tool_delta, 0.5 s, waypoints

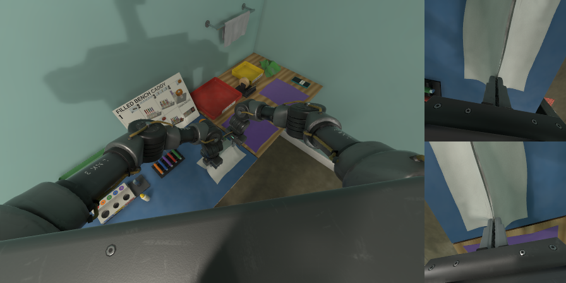R 119 783 449, -3 100 3, -69 -4 72, 3. L -6 783 327, -3 100 3, 69 4 -72, 3. Camera 844, 0 86 51, 100 0 0

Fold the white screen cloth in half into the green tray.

R499505442493500502502 L501492443507500502499
